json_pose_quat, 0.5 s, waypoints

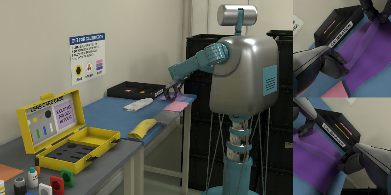R 616 -194 869, 1 0 -100, 92 39 1, 0, tips 16 41 123, 18 57 125, 5 55 124. L 547 -33 838, -11 -3 -99, -96 -27 11, 14, tips 15 -33 124, 21 -61 125, 4 -64 124. Base. Camera -883 1774 1462, 66 -71 -26, -73 -68 1
{"right": {"position": [0.616, -0.194, 0.869], "rotation": [0.004, 0.550, 0.835, 0.003], "gripper": 0.000, "thumb": [0.016, 0.041, 0.123], "index": [0.018, 0.057, 0.125], "middle": [0.005, 0.055, 0.124]}, "left": {"position": [0.547, -0.033, 0.838], "rotation": [0.044, 0.795, -0.605, -0.035], "gripper": 0.014, "thumb": [0.015, -0.033, 0.124], "index": [0.021, -0.061, 0.125], "middle": [0.004, -0.064, 0.124]}, "base": [0.000, 0.000, 0.000]}

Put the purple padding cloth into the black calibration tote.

{"right": {"thumb": [0.019, 0.062, 0.113], "index": [0.020, 0.038, 0.117], "middle": [0.005, 0.049, 0.121]}, "left": {"position": [0.549, -0.032, 0.841], "rotation": [0.006, 0.796, -0.606, -0.006], "gripper": 0.019, "thumb": [0.015, -0.029, 0.125], "index": [0.021, -0.064, 0.126], "middle": [0.004, -0.063, 0.125]}}
